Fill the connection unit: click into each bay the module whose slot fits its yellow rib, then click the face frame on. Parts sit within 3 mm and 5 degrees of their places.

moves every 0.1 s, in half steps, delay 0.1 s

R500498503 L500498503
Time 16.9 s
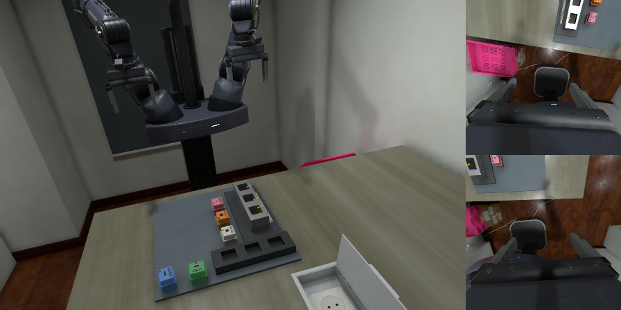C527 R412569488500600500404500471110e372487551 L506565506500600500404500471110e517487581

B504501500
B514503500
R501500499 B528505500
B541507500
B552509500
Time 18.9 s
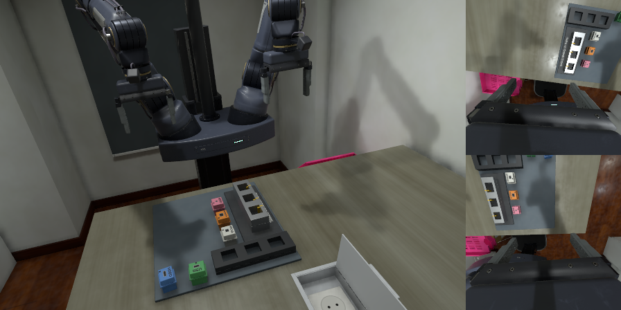C527 R437569441500600500404500471110e397487504 L530565459500600500404500471110e541487534

R501508490500500500460 L511500506
R504518476500500500460 L530500510
R507534453500500500460 L557500517
R510546436 L574498526
R510558422500498500460 L578498527
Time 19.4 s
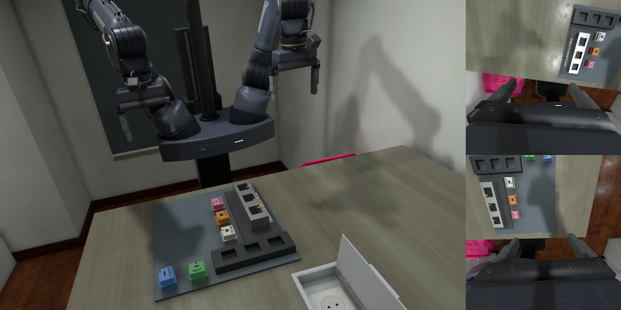C527 R438576431500600501404500471088e401488494 L541565462500600500404500471110e544487538

R511560418499498499465 L565498523
R510562417497498500500 L547498516
R511564415 L531498511
R513562417499496501500
R513564414
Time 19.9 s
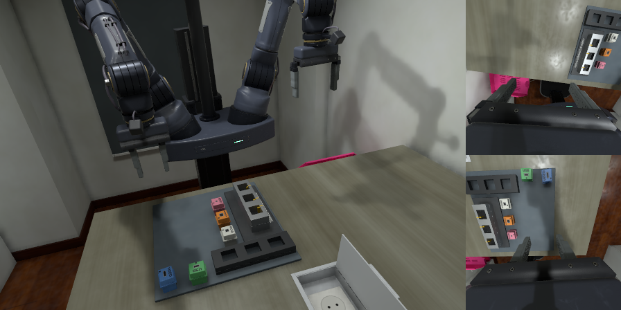C527 R441593409499600501405500468053e411497471 L552565465500600500404500471110e545487541

R511562415499498499500
R511564415499498499500
R510562417
R513566417497498500500 L500500503
R511570421497498500500
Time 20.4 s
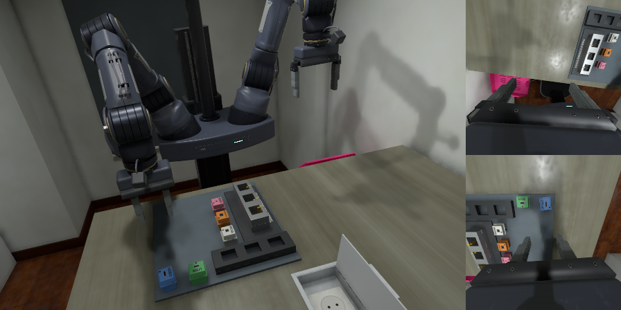C527 R444610387500600501406500467053e419516452 L552565465500600500404500471110e545487541

R511572432
R507570453499498499500
R504562476
R501548490
R501528499
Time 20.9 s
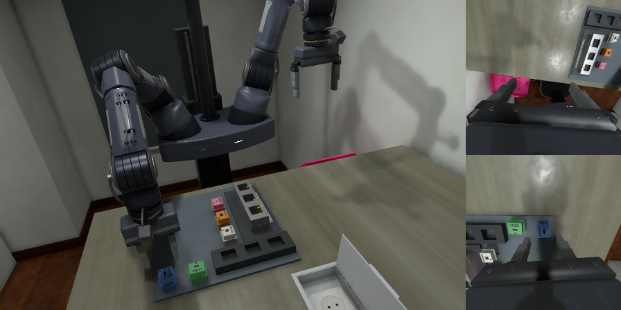C527 R446627376500600501406500465053e423533442 L552565465500600500404500471110e545487541

R500510500
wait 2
R500500503
hold
R500498503
R500496503 L500498503
R501496504 L499496504
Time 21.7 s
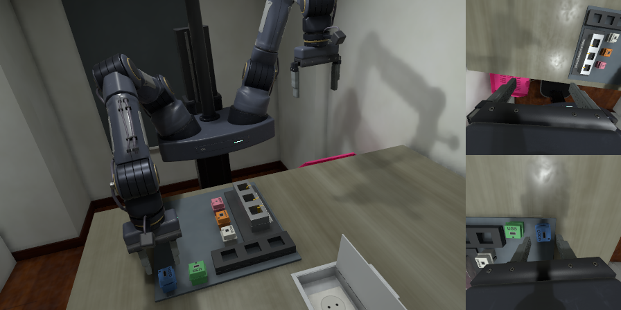C527 R446629375500600500406500465053e424534442 L552565465500600500404500471110e545487541

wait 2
R499498501
hold
R499502501
R499512501
R499524501
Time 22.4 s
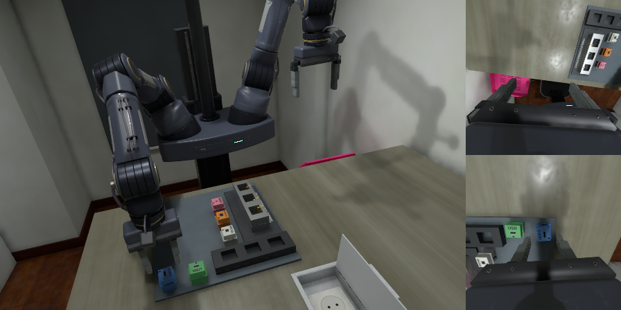C527 R446630376500600500406500465053e424534441 L552565465500600500404500471110e545487541

R499534501
R499534501500500500490
R499526501
R499514501
hold
